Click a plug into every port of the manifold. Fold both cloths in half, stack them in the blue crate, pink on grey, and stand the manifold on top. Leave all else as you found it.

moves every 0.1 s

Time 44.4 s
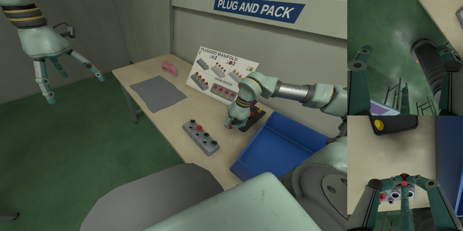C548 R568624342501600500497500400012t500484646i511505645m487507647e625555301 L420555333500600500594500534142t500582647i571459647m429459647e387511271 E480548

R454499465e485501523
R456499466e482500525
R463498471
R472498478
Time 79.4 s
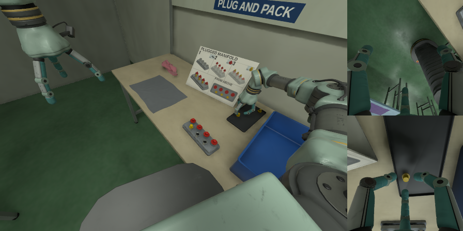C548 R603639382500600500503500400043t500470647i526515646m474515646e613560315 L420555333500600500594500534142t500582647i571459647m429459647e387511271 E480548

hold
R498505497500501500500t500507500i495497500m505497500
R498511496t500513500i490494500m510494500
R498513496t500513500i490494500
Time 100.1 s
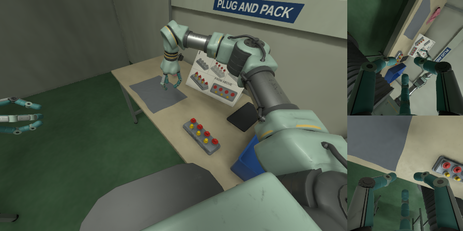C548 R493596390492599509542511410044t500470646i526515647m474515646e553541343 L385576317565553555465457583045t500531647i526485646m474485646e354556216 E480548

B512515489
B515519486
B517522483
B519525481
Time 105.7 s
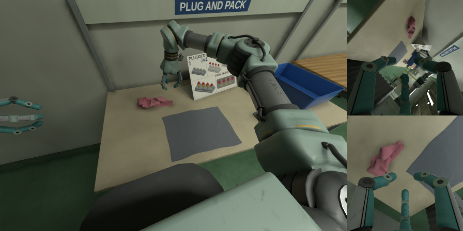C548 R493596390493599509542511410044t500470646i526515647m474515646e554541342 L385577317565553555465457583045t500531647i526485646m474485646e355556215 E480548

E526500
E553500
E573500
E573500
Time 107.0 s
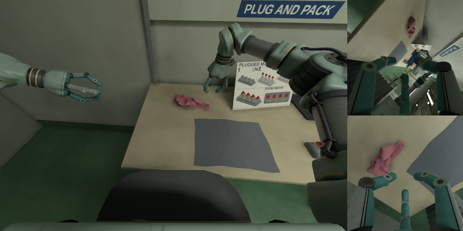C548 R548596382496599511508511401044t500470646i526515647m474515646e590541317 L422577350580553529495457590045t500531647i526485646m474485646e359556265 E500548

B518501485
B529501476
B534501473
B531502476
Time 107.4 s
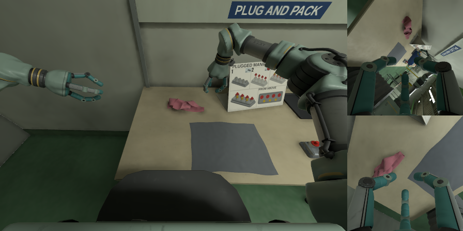C548 R548596383496599511508511401044t500470646i526515647m474515646e588541316 L422577351580553529495458591045t500531647i526485646m474485646e359557263 E500548

B521501483
hold
hold
hold
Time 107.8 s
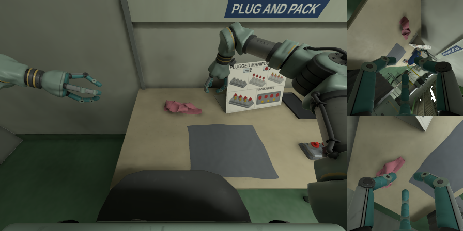C548 R548595380496599511508512401044t500470646i526515647m474515646e591540315 L422576349580553529495457590045t500531647i526485646m474485646e358556263 E500548

hold
hold
hold
hold
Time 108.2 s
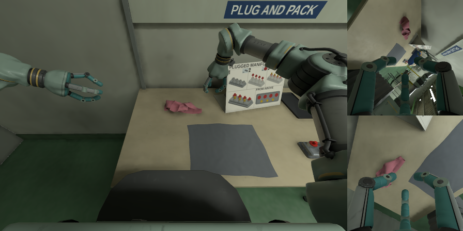C548 R548596382496599510508511401044t500470646i526515647m474515646e589541316 L422577351580553529495458591045t500531647i526485646m474485646e359556265 E500548

R502497497
hold
hold
hold
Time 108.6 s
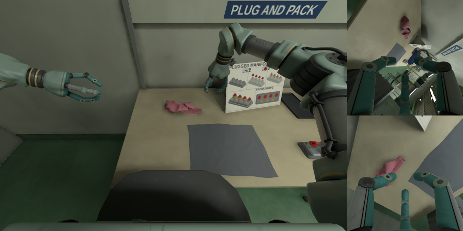C548 R548595382496599511508511401044t500470646i526515647m474515646e590540317 L422576350580553529495457590045t500531647i526485646m474485646e359556265 E500548

R499496494501499504500 L509508506502501501500i501500500m499500500
R497492489503499509500 L518518512503502501500
R496486482505498514500 L529527517505503502500
R495483477506498517500 L534532519507503502500
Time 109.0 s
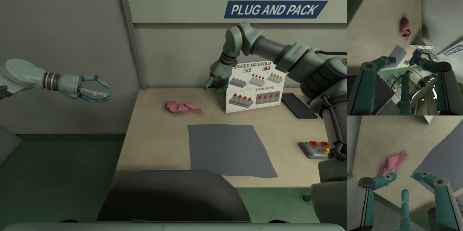C548 R546592377484598515509517402044t500470646i526515647m474515646e597542313 L429584355580553529499453588046t500531647i527485646m473485646e361559269 E500548

R495481474507497519500 L537535520508504502500
R494482474507497520500 L538536520508504502500
R494482475506497520500 L538536520508504502500
R494482475506497520500 L539536519508504502500
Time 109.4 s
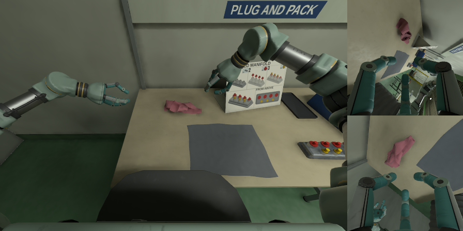C548 R543585369460589522506527404044t500470646i526515647m474515646e610548305 L442598363580552530505445583046t500531647i527485646m473485646e366566279 E500548

R494482475506497519500 L540536518508503502500
R494482475506497519500 L541536517508503502500
R495482474506497519500 L542535515508503501500
R495482475506497520500 L542535513508504501500
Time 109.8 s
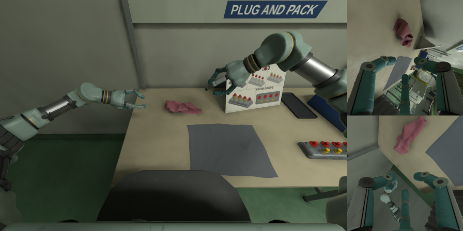C548 R540579359439574527502536407044t500470646i526515647m474515646e620556295 L458612370581550531510437577046t500531647i527485646m473485646e375576288 E500548

R495483475505497520500 L543535512508504501500
R495484477505497519500 L543535511508504501500
R496486480504498516500 L542534510508503500500
R497489485503498512500 L540532509507503500500
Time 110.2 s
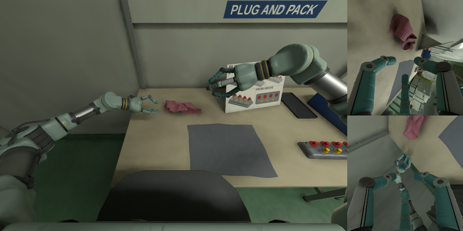C548 R538573353424558529497541409044t500470646i526515647m474515646e627563286 L472624374582548532514430570046t500531647i527485646m473485646e386586296 E500548

R498493490502499507500 L534526507506502500500
L526520505505502500500
L514510502
L505504500
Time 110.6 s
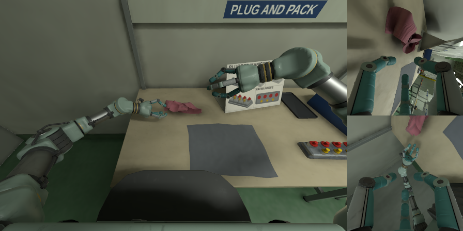C548 R537572350420553529495543410044t500470646i526515647m474515646e628564283 L483633377583545532516426565046t500531647i527485646m473485646e395593299 E500548

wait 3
R499499499
hold
L499496498
hold
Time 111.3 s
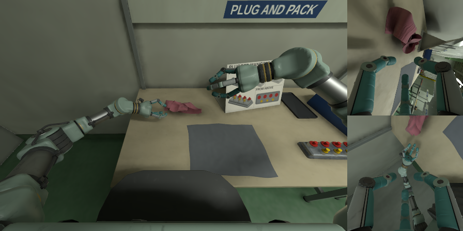C548 R537572350420553529495542410044t500470646i526515647m474515646e628565284 L483632376583546532515426565046t500531647i527485646m473485646e395593299 E500548

hold
hold
hold
L508503504
L516508509
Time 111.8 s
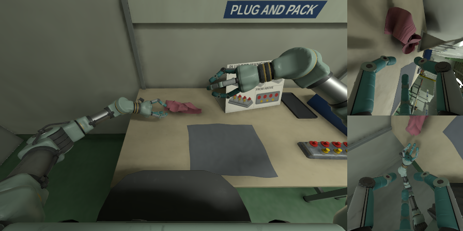C548 R537572350420553529495542410044t500470646i526515647m474515646e628565284 L484633378583545532515426565046t500531647i527485646m473485646e396593300 E500548

L522512513
L522512515
L520510515
L517508514
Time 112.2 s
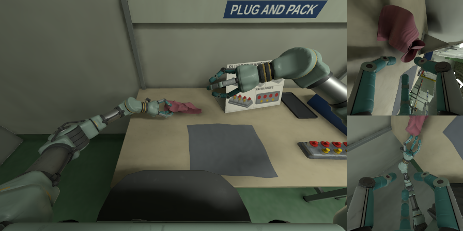C548 R537572350420553529495542410044t500470646i526515647m474515646e628564284 L492638383583546532516426565046t500531647i527485646m473485646e406596304 E500548

L514507514
L512506512
L508503508
hold
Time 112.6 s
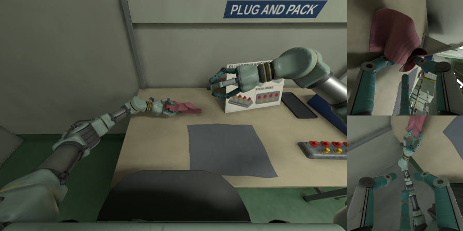C548 R537572350420553529495542410044t500470646i526515647m474515646e628564284 L496641388583546532516426565046t500531647i527485646m473485646e414598308 E500548

hold
hold
hold
hold
Lt500494500i496502500m504502500
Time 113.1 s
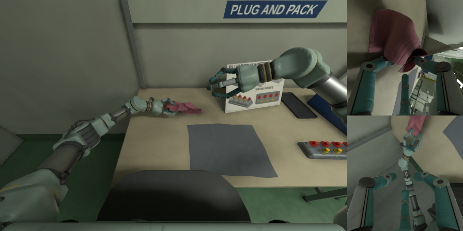C548 R537572350420553529495542410044t500470646i526515647m474515646e628564284 L496640388583546532515426565046t500531647i527485646m473485646e415598308 E500548

hold
Lt500494500i496502500m504502500
Lt500494500i496502500m504502500
Lt500494500i496502500m504502500
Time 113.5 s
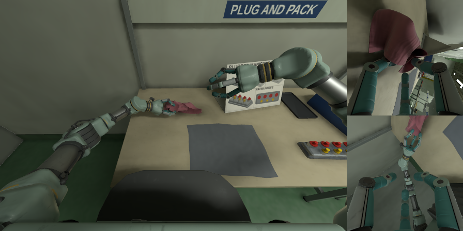C548 R537572350420553529495542410044t500470646i526515647m474515646e628564284 L496640388583546532516426565035t500524647i523487646m477487646e415598308 E500548

Lt500494500i496502500m504502500
Lt500494500i496502500m504502500
Lt500494500i496502500m504502500
Lt500494500i496502500m504502500
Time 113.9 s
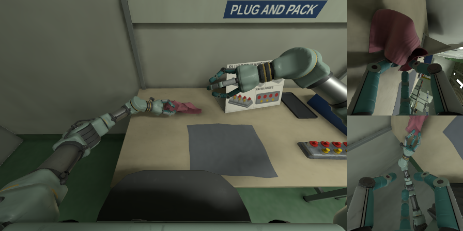C548 R537572350420553529495542410044t500470646i526515647m474515646e628564284 L496640388583546532516426565023t500516647i518489647m482489647e415598308 E500548

Lt500494500i496503500m504503500
Lt500494500i496503500m504503500
Lt500494500i496503500m504503500
Lt500494500i495502500m505502500
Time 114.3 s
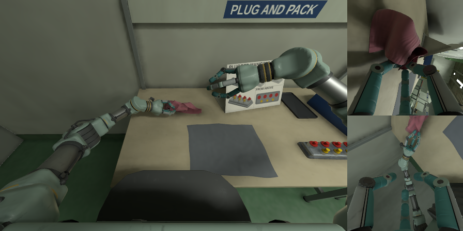C548 R537572350420553529495542410044t500470646i526515647m474515646e628564284 L496640388583546532515426565011t500509647i514492647m486492647e415598308 E500548

Lt500494500i495502500m505502500
Lt500494500i495502500m505502500
Lt500495500i495503500m505503500
Lt500495499i495504500m505503500
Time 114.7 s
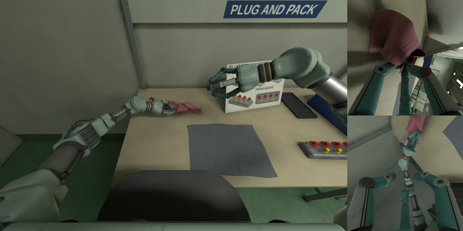C548 R537572350420553529495542410044t500470646i526515647m474515646e628564284 L496640388583546532515426565002t500504648i510493648m491494647e415598308 E500548

Li494505499m506504499
Li497503498m507504499
Lm507505499
Li495504497m506504498
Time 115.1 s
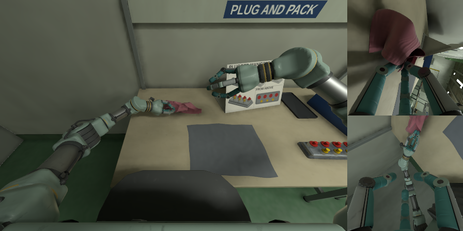C548 R537572350420553529495542410044t500470646i526515647m474515646e628564284 L496640388583546532515426565000t500504649i510493649m493496649e415598308 E500548

Lt500490495i488508494m509506494
Lt500485492i482511490m515509489
Lt500482489i478514486m520512485
R502499498 L499494498501500501500
R507501496 L498487498501500503500
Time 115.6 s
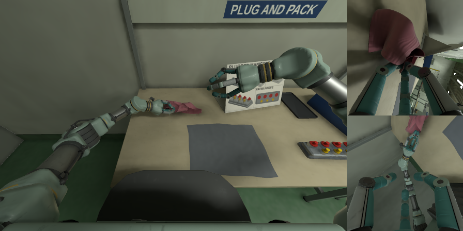C548 R538572350420553529495542410044t500470646i526515647m474515646e628564283 L496640388583546532516425565000t500504649i509494648m494496648e414597308 E500548

R508502496 L498479498501501506500m519512486
R504504497 L498472497501501508500
R498504499 L498467496501501509500
R494504500 L497464495501501509500
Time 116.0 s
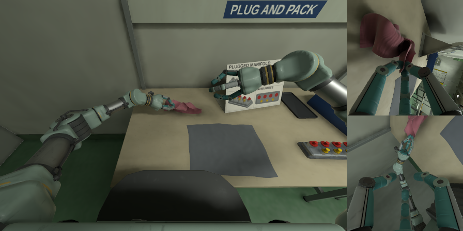C548 R539574350420553529495542410044t500470646i526515647m474515646e629565282 L496630387578554532524427564000t500504649i509494648m494496648e409588311 E500548

R495503500 L496459495500501510500e490456512
R500503498 L496453494500501510500e491451511
R503503497 L495446493501501510500
R501503498 L495441491501502510500
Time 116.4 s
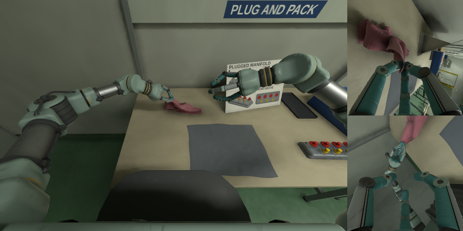C548 R539575350420553529495542410044t500470646i526515647m474515646e630566281 L494615386572562532533430563000t500504649i509494648m494496648e405570314 E500548

R496503499 L493438489501502511500
R492502501 L492438489500501511500
R492501501 L491439488501501511500
L490439487501501511500
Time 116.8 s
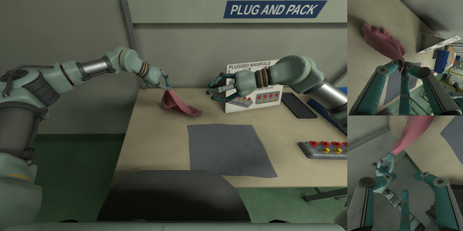C548 R537577350420553529495542410044t500470646i526515647m474515646e629567282 L491590382562572532545435561000t500504649i509494648m494496648e403550315 E500548

L489439485501502511500
L488439484500501510500
L488440483500501510500
L487441483501501511500
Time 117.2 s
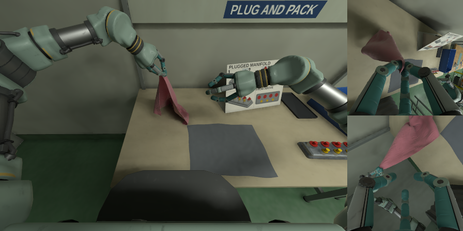C548 R537577350420553529495542410044t500470646i526515647m474515646e628567282 L486568376552580532554441560000t500504648i509494648m494496648e402532312 E500548

L488444484501502511500
L488449485501502511500
L490456486501501511500
L492463488501501511500
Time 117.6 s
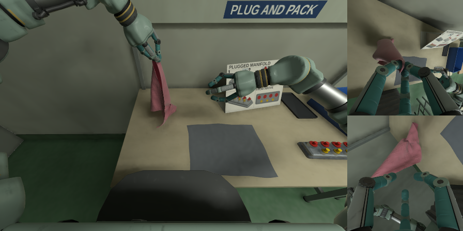C548 R537577350420553529495542410044t500470646i526515647m474515646e628567283 L482550371540586532563449558000t500504648i509494649m494496648e405516308 E500548

L493469490501501510500
L493473491501501509500
L494477492501501508500
L495482494500501507500
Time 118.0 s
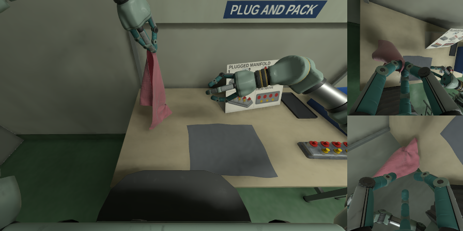C548 R537577350420553529495542410044t500470646i526515647m474515646e628567283 L480541368530590532569456557000t500504648i509494649m494496648e409506304 E500548

L497489495500500506500
L498494497
hold
hold
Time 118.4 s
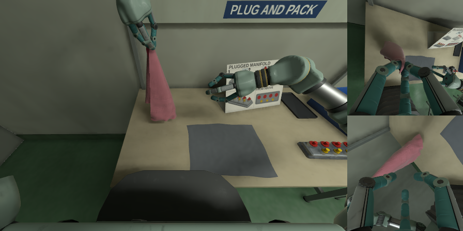C548 R537577350420553529495542410044t500470646i526515647m474515646e628567283 L479539368527591532571459557000t500504648i509494649m494496648e412503303 E500548

hold
hold
hold
L499500498
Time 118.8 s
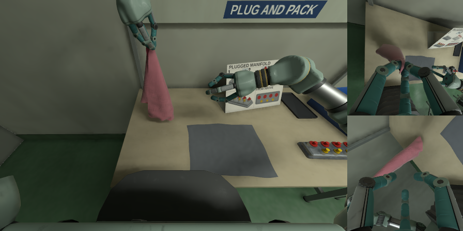C548 R537577350420553529495542410044t500470646i526515647m474515646e628567283 L479539368527591532571459557000t500504648i509494649m494496648e412503303 E500548

hold
hold
hold
hold
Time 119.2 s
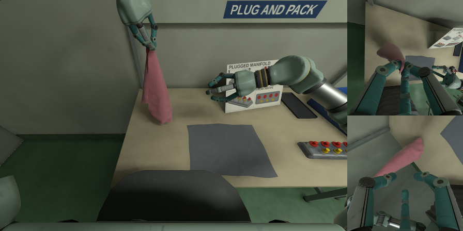C548 R537577350420553529495542410044t500470646i526515647m474515646e628567283 L479539368527591532571459557000t500504648i509494649m494496648e412503303 E500548

hold
hold
hold
hold
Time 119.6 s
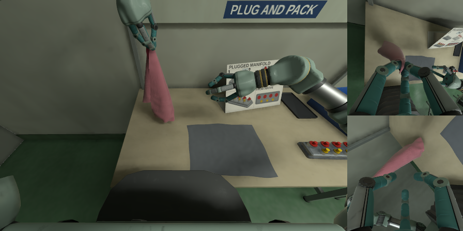C548 R537577350420553529495542410044t500470646i526515647m474515646e628567283 L479539368527591532571459557000t500504648i509494649m494496648e412503303 E500548

hold
hold
hold
hold
